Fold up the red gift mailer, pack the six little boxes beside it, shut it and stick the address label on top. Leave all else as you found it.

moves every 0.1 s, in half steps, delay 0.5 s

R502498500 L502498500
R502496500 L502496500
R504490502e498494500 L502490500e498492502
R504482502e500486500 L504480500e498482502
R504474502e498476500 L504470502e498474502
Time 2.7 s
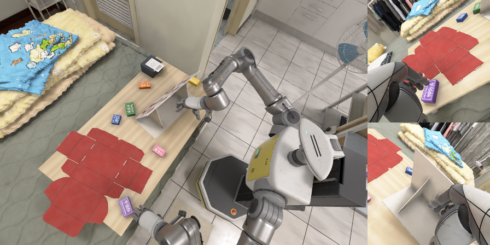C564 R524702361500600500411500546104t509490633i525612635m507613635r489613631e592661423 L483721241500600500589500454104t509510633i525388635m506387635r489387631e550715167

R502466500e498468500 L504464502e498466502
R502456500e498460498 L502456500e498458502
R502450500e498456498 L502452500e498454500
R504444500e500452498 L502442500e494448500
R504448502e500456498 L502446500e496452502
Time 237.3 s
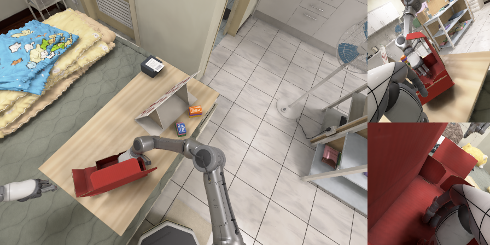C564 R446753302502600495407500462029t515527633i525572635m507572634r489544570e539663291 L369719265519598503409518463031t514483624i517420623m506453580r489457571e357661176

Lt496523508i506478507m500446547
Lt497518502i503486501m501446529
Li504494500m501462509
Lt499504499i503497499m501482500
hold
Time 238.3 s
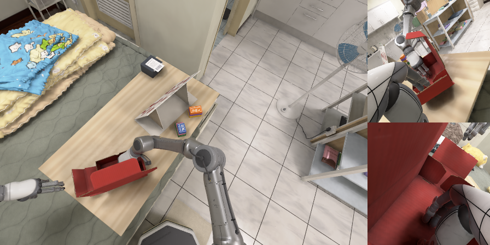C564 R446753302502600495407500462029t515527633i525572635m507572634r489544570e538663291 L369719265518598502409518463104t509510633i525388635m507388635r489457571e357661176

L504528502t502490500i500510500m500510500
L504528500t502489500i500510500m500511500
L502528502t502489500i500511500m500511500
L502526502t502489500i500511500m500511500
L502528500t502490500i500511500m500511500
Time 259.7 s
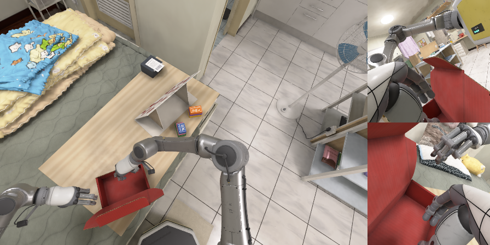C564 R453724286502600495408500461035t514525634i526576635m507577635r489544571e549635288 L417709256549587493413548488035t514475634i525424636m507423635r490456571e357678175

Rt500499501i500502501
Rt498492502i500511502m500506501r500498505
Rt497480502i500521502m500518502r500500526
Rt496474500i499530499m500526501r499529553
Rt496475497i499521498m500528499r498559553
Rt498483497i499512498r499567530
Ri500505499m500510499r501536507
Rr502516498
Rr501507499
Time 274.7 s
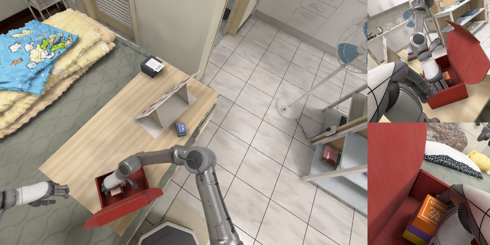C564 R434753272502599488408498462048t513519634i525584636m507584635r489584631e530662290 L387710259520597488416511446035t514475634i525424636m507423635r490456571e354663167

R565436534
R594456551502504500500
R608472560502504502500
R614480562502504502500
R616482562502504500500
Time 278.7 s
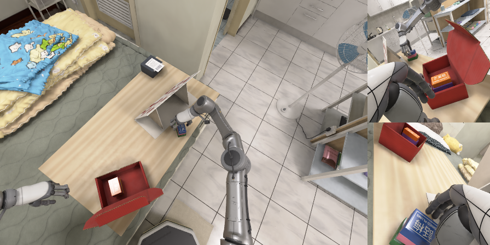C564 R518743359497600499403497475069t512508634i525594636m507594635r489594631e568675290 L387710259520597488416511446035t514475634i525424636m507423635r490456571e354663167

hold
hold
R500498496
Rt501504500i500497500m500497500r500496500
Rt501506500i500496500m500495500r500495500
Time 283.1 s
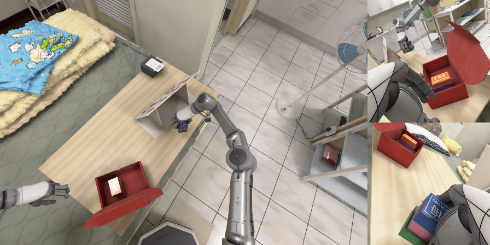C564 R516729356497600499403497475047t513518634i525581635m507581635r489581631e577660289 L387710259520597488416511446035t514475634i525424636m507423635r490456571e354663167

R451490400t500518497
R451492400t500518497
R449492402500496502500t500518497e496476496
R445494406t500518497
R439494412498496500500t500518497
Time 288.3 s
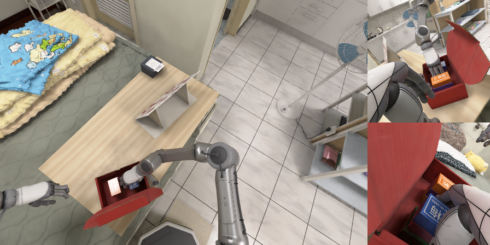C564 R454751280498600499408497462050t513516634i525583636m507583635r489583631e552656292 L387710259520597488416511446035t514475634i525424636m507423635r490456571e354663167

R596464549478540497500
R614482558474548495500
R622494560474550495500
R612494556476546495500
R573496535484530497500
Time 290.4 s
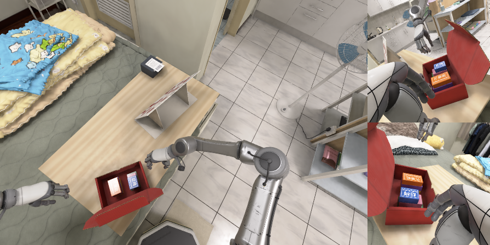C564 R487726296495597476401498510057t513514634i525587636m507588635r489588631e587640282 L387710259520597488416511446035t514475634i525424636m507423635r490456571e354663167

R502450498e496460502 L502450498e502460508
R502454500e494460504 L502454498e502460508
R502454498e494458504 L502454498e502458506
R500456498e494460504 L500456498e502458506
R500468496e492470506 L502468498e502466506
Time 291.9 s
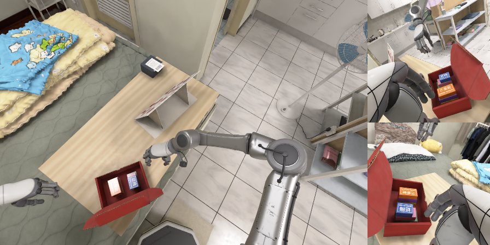C564 R487706296495597476401498510057t513514634i525587636m507588635r489588631e587620282 L387690259520597488416511446035t514475634i525424636m507423635r490456571e354644167

R502498498 Lt497519497i499482497m500477498r499432538
Lr501455512
Lr502480499
Lr501491499
R504500498498504500500t500503500i500498499m500498500r500498500 L502502494498496498500t501496501i500504501m500502500r500500499
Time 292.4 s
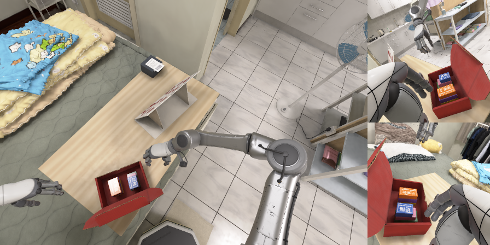C564 R487706296495597476401498510057t513514634i525587636m507588635r489588631e587620282 L387690259520597488416511446087t510501635i525395637m507400637r488440620e354644167

R516502495490514502500t501506500i500494499m500494500r500494500 L504516486492480494500t501493501i500508501m500506500r500507500
R528506491482524505500t501509500i500491500m500491500r500491500 L507530476486466488500t502490500i500511500m500509500r500511500
R536506487476528507500t502510500i500490500m500490500r500489500 L509536470484460485500t502490500i500510500m500511500r500510500
R536506487476528507500t502510500i500489500m500489500r500489500 L509538468482458485500t502491500i500510500m500511500r500510500
R536508487478530507500t499500500i500499500m499500500r500495500 L507538470482458485500t502491500i500510500m500511500r500511500
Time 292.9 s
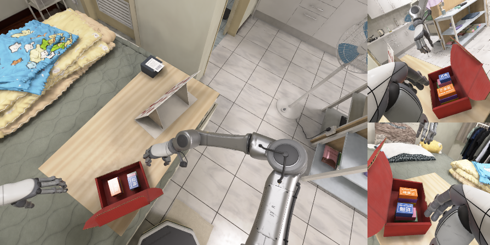C564 R487706296495597476401498511056t513514634i525587636m507587635r489587631e587620282 L387690259521597488417511445104t509509633i525388635m507387635r488390632e354644167

R533510485478530507500t500506499i499497500m499498500r500497500 L507538470485458483500t502490500i500511500m500511500r500511500
R531508479480530511500t500499500i500499500m500498500r500499500 L509538470485458483500t502490500i500510500m500511500r500511500e495498458
R527508471483530515500t501503500i500496500m500495500 L511538466487458484500t502490500i500511500m500511500r500511500e498490452
R525506461489530520500t500500501i501500500m500499500 L517532461491458482500t502490500i500511500m500511500r500511500
R520506457495528522500t500508498i500496499m500499499 L524528457499460482500t502491500i500511500m500511500r500511500
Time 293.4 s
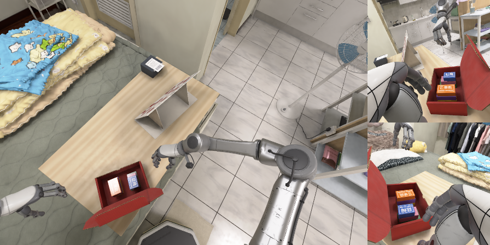C564 R495708293483590461406497534031t515527634i525573635m507574635r489573631e599624277 L389699252537592484441509419073t511494634i524406636m507404635r488407632e352645155

R514502456499522520500t500501500i500499500m500499500 L527520459507466484500t501491500i500506500m500511500r500506500
R505504458501518518500t500502500m500499500 L527514463512474486500t501491500i500506500m500505500r500504500
R503504462503516518500t500507498i499497499m500498499 L527510467514478488500t500497500m500504500
R501504462505516518500t500499500i500501500m500501500 L531508465516478489500t500497500m500502500
R501502458507516520500t500505499i500497500m500498500 L535504463520480489500t500498499i500503499
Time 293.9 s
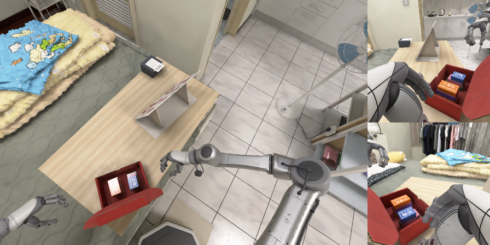C564 R500710285460581457419490558026t515529634i525572635m506572635r489572631e615635268 L394708244555583492476507403040t514478634i524423636m507421635r488425632e351643140

R502500456507516520500t499495502i500502501m500501501 L537502461522480489500t501491498i500506498m500504499
R502502450507518524500t500501500i500499500 L544504457526478487500t500499500i501500500m500501500
R500502448507520526500t499496501i500502500e531632411 L548504454529476485500t500497500i500501500m500501500
R503502464505516518500 L533504465520482489500t499504501i500497501m500498500
R501500484504508508500 L515500484m500499500
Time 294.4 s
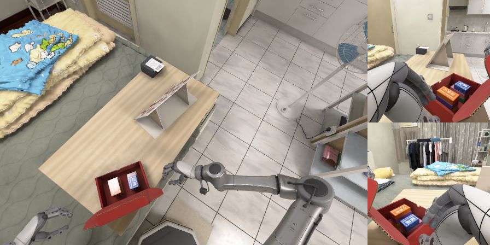C564 R500710276442575467431477568021t516533633i525570635m506571635r489572631e628655255 L401710236563576516498522402025t515471634i524429635m507429635r488429632e353641126

hold
Li500499500
L502498500500500500500
L502498496
hold
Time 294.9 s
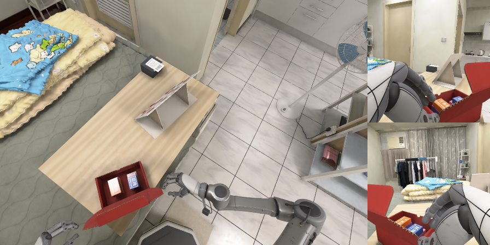C564 R500710267428566480445463575024t515531634i525571635m506571635r489572631e634678239 L410710228565566539516538409023t515469634i525430635m507429635r488429632e355646114

R500498496
hold
hold
R502498498
hold
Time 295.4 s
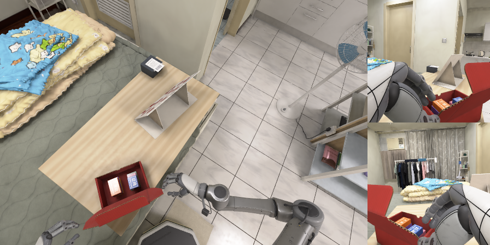C564 R500710267428566480445463575024t515530634i525571635m506571635r489572631e634679239 L410711229565565539516538409024t515470634i525429635m507429635r488429632e355647114

R494506496 L508504502
R478522495498500502500 L523518515498500498500
R462534493 L535530523496500498500
R456540490 L539538525
R466530489 L533532517498500502500
R484514491 L520516507
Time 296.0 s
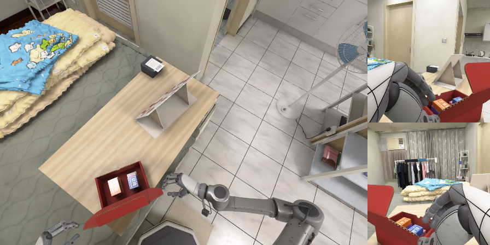C564 R500710267428566480445463575024t515530634i525571635m506571635r489572631e634679239 L410711229565565539516538409024t515470634i525429635m507429635r488429632e355647115

hold
hold
hold
hold
hold
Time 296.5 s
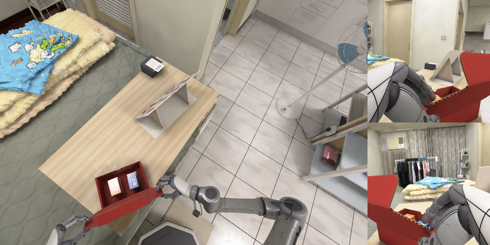C564 R491719265427565479445464575024t515530634i525571635m506571635r489572631e627690242 L418719234565566538517536408024t515470634i525429635m507429635r488429632e352649128

R500500500 L500496498
R500500502
hold
hold
hold
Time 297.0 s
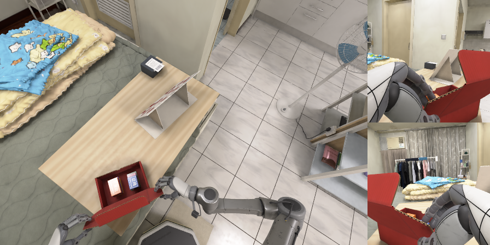C564 R491719265427565479445463575024t515530634i525571635m506571635r489572631e627690242 L418719234565566537516536408024t515470634i525429635m507429635r488429632e352649128

Rt500503500i500498500m500497500r500497500 Lt500498500i500502500m500503500r500504500
Rt501505500i500496500m500495500r500495500 Lt501496500i500505500m500505500r500506500
Rm500495500r500495500 Lr500506500
Rt501504500i500496500m500495500r500495500 Lt501496500i500505500m500505500r500506500
Rt501504500i500496500m500495500r500495500 Lt500497500i500505500m500505500r500506500
Ri500496500m500495500r500495500 Lt500497500i500505500m500505500r500506500
Rt501504500i500496500m500495500r500495500 Lt500497500i500505500m500505500r500506499
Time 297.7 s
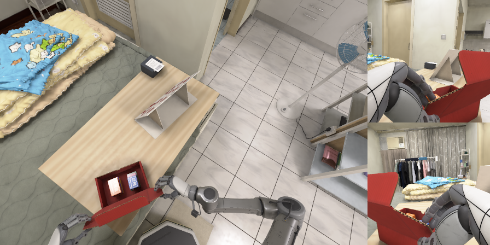C564 R491719266427565479445463575022t515532634i525570635m506570635r489570631e627690242 L418718234565566537516536408022t515469634i525430635m507431635r488431632e352649128

Rt501504500i500496500m500495500r500495500 Lt501497500i500505500m500505500r500505499
Ri500496500m500495500r500495500 Lt501497500i500505500m500505500r500503500
Rt501504500i500495500m500495500r500496500 Lt501496501i500505500m500504500
Rt500499500i500495500m500500499r500497500 Li500501500
Rt500502499i500498500m500498499r500498500 Lt500494498i499504498m500502499r500504500
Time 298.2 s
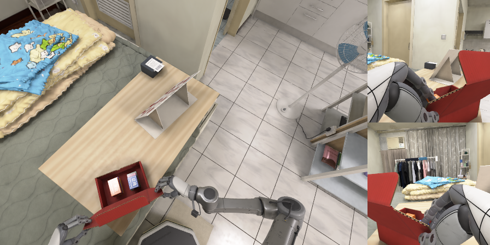C564 R491719266427565479445463575008t517538634i525563635m506562635r489562631e627690242 L418718234565566537516536408009t516464634i525439635m507439635r488441632e352649128

Rt501511496i499497498m500496498r500496500 Lt501486494i498508496m499504497
Rt502520493i498493496m500494498 Lt502479491i497512495m499506497
Rt502523492i498491496m500493497r500496498 Lt502480492m499505497r500504498
Rt502521492i498491496r500495498 Lt502480492i498512495m500506497r500504498
Rt502520492 L502500498t502480492
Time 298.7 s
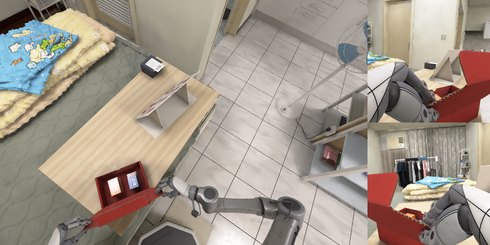C564 R491719266427565479445463575002t517539635i525558636m506558635r489556632e627690242 L418718234565566537516536408002t517461635i525443636m507443636r488445632e352649128

R500500498t502520492r500496498 Lt502480492
Rt502520492r500495498 Lt502480492
Rt502520492 Lt502480492m499505498
R498498502498494498500t502520492 L500498504498504500500t501480492
R489490516496484492500t502520492 L495490520494514502500t501480492
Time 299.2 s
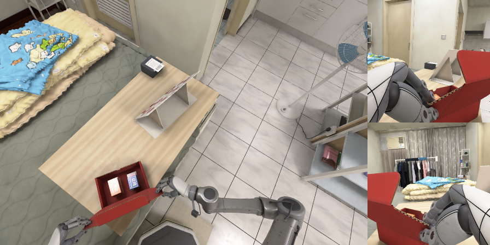C564 R491719266427565479445463575000t517542634i524557635m507556635r488554632e627690242 L418718234565566538517536408000t517459634i525444635m507445635r488447631e352649128

R479482531494476488500t502521492 L491482536488524504500t501479492
R471482539490472486500t502521492m499494497 L490480548484528503500t501479492i497511496
R471484537490472486500t502521492i499492497r501498499 L494482546484528503500t501479492e496476568
R475486527492474488500t502521491 L501488536486528504500t501479492e498498552
R477490517494476490500t502521491m499496498 L505492528488526504500t501479492m500503499
R478492513496476492500t502522491i499494497 L507492526490524504500t501479492
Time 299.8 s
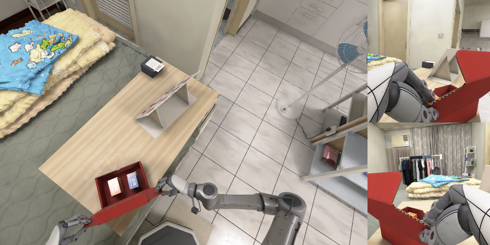C564 R489717269432568471437467570000t517542634i524557634m507555635r488552631e624681252 L417717237567568530509533406000t517460634i525445635m506446635r488448631e352647133

R476492513496476492500t502522491i499495498 L507494526492522504500t501479492i499509496
R474494513494476492500t502522491 L509496526492524502500t501479492m500503498
R474496511494476490500t502522492r500496498 L511496526490524502500t501479491
R474496509494476490500t502522491i500496498m500496498 L511498526490524502500t501478492i498507497
R474498507494476492500t501522491r500494497 L513498526492524502500t501478492
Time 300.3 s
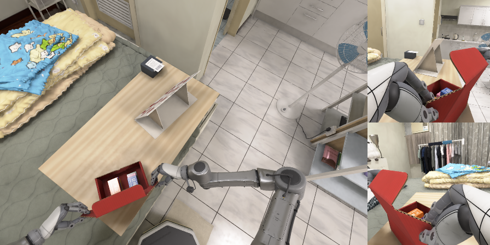C564 R484715276448572453420478556000t517541634i524555634m506554634r489553632e612659270 L415714246569572505485521403000t517460634i524446635m506446635r488448631e351646145

R476498507494476492500t501522492i500497499e435482534 L513500524492524500500t501478492
R476500505494476492500t501522491e437488532 L513502522490524500500t501478491
R476500505494476492500t501522492i499498500 L513502522490524500500t500478491r501506497
R474502505494478494500t501523491 L515502523492522500500t500478491i500506497
R474502503494478494500t501523492 L517504521492522500500t500478492
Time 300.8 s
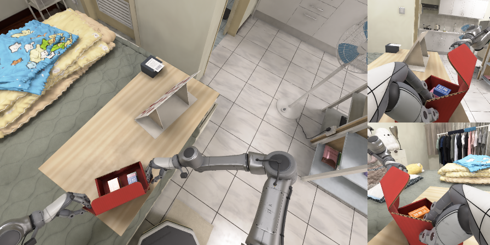C564 R479715279464572441409486538000t517540634i524554633m506555635r489556632e596647281 L416714252567573485465513407000t517461634i524447635m506446635r488446632e352650158

R474502501494480494500t501523492i500498499r500492496 L519504519492522500500t500478492
R474504499494480494500t501523492 L519504519492522500500t500478492i499505498
R474506499494480494500t501523491i500499499 L519506519492520500500t500478492e528514565
R474506497494482496500t501523491r500490495 L519506517492520498500t500478492i498504499e530512563
R476506497494484496500t501523491 L518506515492518498500t500478492
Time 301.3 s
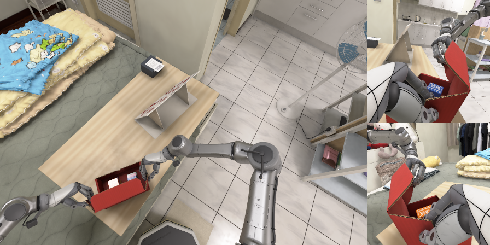C564 R474715281484570431402493517000t517540634i524554634m506556635r489557633e581644288 L418714258561571464444506417000t517461634i525447634m506445635r489444632e356655173

R476506495494484496500t501523491i500499500m500493497 L518506513492518498500t500479492i498505498m499507497
R478508497492486494500t501523491m500492496r500494497 L516508515490516498500t500479492
R478514507484494491500t501523491 L509516522482512493500t500478492m500508496
R479520515480500491500t501523491m499491495 L501522526478506491500t500478492
R483524521480504491500t501523491i500499500r501492496 L497524528480502493500t500478491i500504498r500508496e550544556
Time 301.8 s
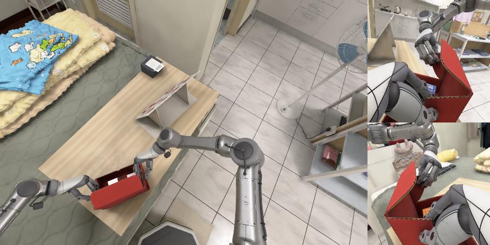C564 R469716282497567426400497502000t517540635i524555634m506558636r488556632e567646291 L421716262555568450431502428000t517460634i524447635m507443636r488444632e362658187

R487526522482504491500t501523491 L493526526482500495500t500478492e552546552
R489530522486504494500t501523491i500500499m499490494 L491530522484498495500t500478492i500503499
R489530520488504494500t501522491m499489494 L489532520486496496500t500478492r501509496
R493532520490508494500t501522492 L487532516490492498500t500479492m498510495r501505497
R499528516494510494500t501521492m499488493r500495497 L486528510492488500500t499481492i498506497m498512493r500499501
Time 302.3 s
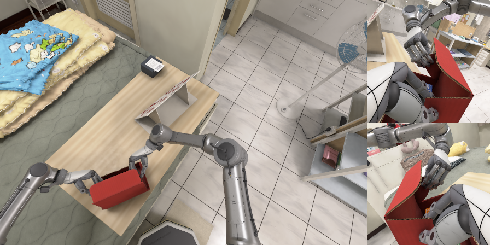C564 R465719285505556417400502495000t517540635i524555634m507559637r488558632e554653292 L421719267553556436424497435000t517461634i524447634m508443637r488444633e372665201

R508522512498514494500t500520492i499498499m499486492r500502501 L484522501496482502500t499481493m498513493
R510514508502514496500t500519493 L484512497498482504500t499482493i498506498r500498501
R506506504t500519493i499497500m500485492 L490504496500488504500t499482493r501500500
Rt500518493i500496499 Lt499482493
R500502498t499518493 Lt499482493i499507497
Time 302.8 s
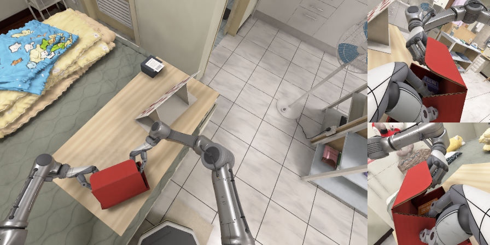C564 R464727292504546411400508500000t517543634i525557634m506561637r489550628e547662291 L418727272559546433428492431000t517458633i525446635m508441638r489450630e382673209

Rt499518493 Lt499482493m498513493r499500500
Rt499518493m499485492 L502500498t499482493
Rt499513495i499498499m500488494 Lt499482493i499506497m499513492
R496500498502498498500t500505499i500499500m500496498 Lt499482493
R492498498502494498500t500499500i500501500m501500500 Lt499482493i498505498
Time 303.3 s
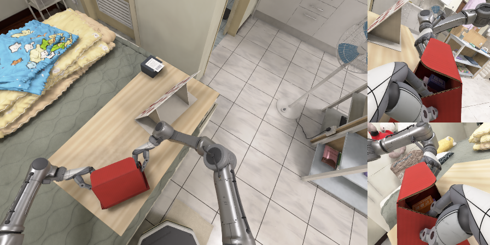C564 R465728293500547411400509505000t517543634i525557635m506560637r489553630e549663291 L416728272562547437433490427000t517458633i525445635m507441637r490450630e379673205

R492496500500496500500m500501500r500501500 Lt498482493
R496492506502500502500i500501500m500501500r500502500 Lt498483493
R499478528510508504500t500501499i500502500m500502500r500502500 Lt498483493
R506460550522514507500t500499499i500504500m500503500r500504500 Lt498483493
R536454559540518511500t499495499i500507500m500507499r500509501 Lt498483493m498513492
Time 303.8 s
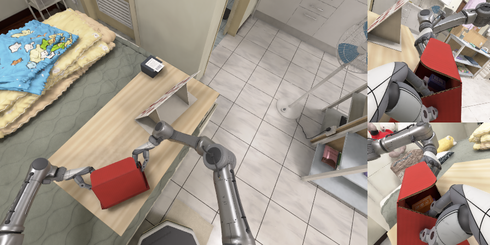C564 R464728293502547412400509503001t517541634i525557635m506561637r489553630e548663291 L416728272562547437433490426000t517458633i525445635m507441637r488450630e379673205

R564454552555516516500t499494500i500507500m500505498r500510501 Lt498483494i499506498
R561448524564496514500t499496501i500505501r500508501 Lt498483494
R538440493566474506500i500502501m500500499 Lt498483494
R517438475564462500500r500502500 L500500498t498483494
R513440468562460498500r500501500 Lt498483493m500514492
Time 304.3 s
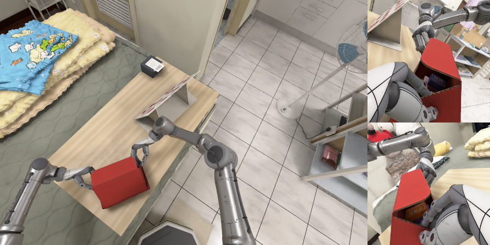C564 R465722302493559420401504511008t517539633i525562635m506565637r489559630e554656292 L416728272562547437433490426000t517458633i524445635m507441637r488450630e379673205

R515442467560458496500 Lt498483493
R513442464560458496500 Lt498484493
R497446458560460494500e485404479 Lt498484494
R474454451554466492500 Lt498483494
R434470442540478489500 Lt498483494
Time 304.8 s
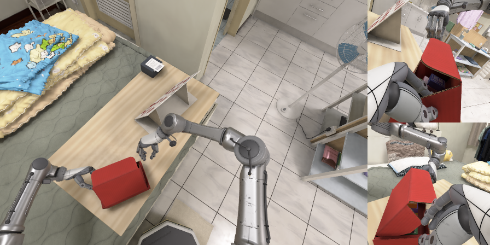C564 R475710304499593463401495491016t516534634i525566636m506567635r489567631e571633289 L416728272562546437433490427000t517458633i525445636m507441637r488450630e379674205

R402490437526490489500 Lt498483494
R394514438518496489500 Lt498483493m495514492
R408526449514498490500 Lt498483494
R447520466 Lt498484494
R482508485 Lt498484494
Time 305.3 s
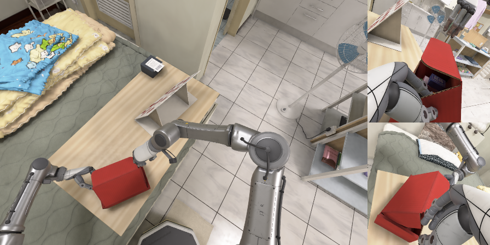C564 R471699295508599512408512463016t516534634i525566636m506567635r489567631e565609284 L416728272562547437433490426000t517458633i525445635m510442636r488450630e379674205

R502500498 L502500498500498502500t498483494i499505498
R504500500500500500500 Lt498483494
Lt498483493
Lt498487495i499503499m502512494
R504506502 Lt499496498i500501499m501504498
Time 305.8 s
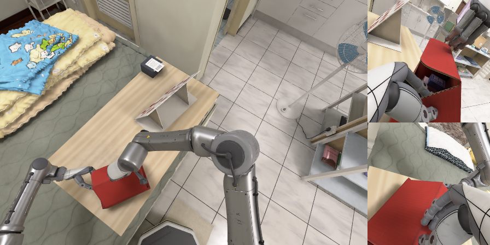C564 R453702285514596522410522463016t516534634i525566636m506567635r489567631e540602282 L416728272562547437433491427000t517458633i525445635m504441636r488450630e379674205

R508514506 Lt500501500i500500499m499500500
R506518508498500500500 L506498498i500499500m499500500r500499500
R502516508496500498500 L508496498500498500500t500501500m499499499r500498500
R500514506496502498500i500501500 L508494500t500501500i500499500r500498500
R500510504496502498500 L502490504502500500500t500502500i500497500m499497499r500496500
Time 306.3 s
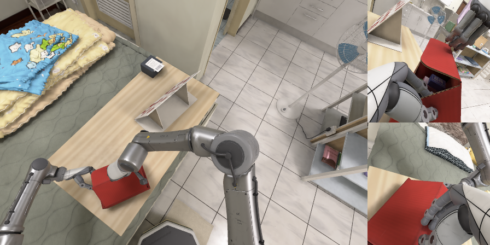C564 R453703286515596522410522463016t516534634i525566636m506567635r489567631e540602282 L416728272563547438433490426000t517458633i525445635m505441637r488450630e379674205

Ri501503501 L483474519510500504500t499507500i500492500m500493499r500495499
Ri501504501 L463458531520500509500i500491500m501492499r500487501
Ri501504501 L435454520537500519500t499504500i500493500m502496499r500484502e478454493
Ri501504501 L418458503551502526500t500500501i500496500m502500499r500489502e451450458
R500506500496500498500i500504501 L432456508557514530500i500498500m502502500r500496501e465452473
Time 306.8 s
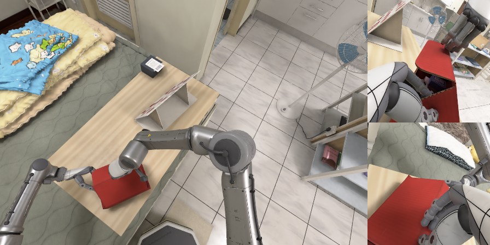C564 R453706288516597519410522463015t516534634i524564634m506567635r489567631e540606283 L416728272563547438434491426005t517461634i525443635m503438636r488448629e378673205

R498510506494500498500 L465458525555528532500t500498500
R498514514492502498500i500504501 L491458540551536534500
R497516516492502498500 L500462544549538534500
R496514514490502496500 L512464546549536534500
R496512510492502496500i500501501 L530474545545532532500e511476516
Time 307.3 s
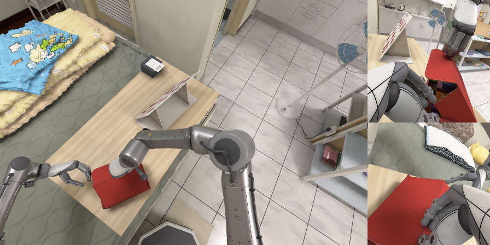C564 R453707288516597518410522463016t516534634i525566635m506567635r489567631e540607284 L400719278551575457432505427018t516467634i525433635m506432635r488432631e371663200

R496512510492502498500 L567490542535518523500e510482512
R496512510492502500500i500501501 L595510535525506515500
R498510508i500501501 L591526521518500509500
Ri500501500 L570536508512498504500
L538528497
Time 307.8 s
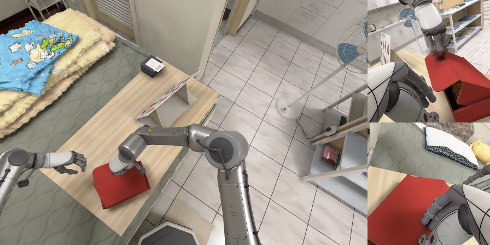C564 R452710291520598510410522462017t516534634i525568636m506567635r489567631e538614286 L400711291516598485411508455016t516465634i525433635m506433635r488432631e373655204

Ri500500499
hold
hold
hold
Ri500499500
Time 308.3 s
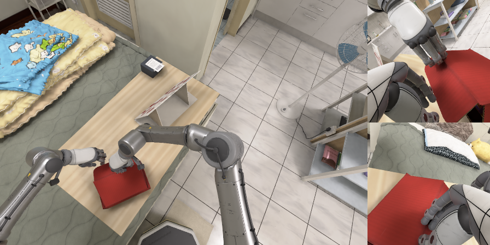C564 R451712293520598506410521462017t516534634i525568636m506567635r489567631e538618287 L418717297507600499409506459016t516465634i525433635m506433635r488432631e374656205

hold
hold
Ri500499500 L502498496
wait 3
R502498500 L502510494
R500498500500500498500 L502520490498500498500
L504528488492500496500
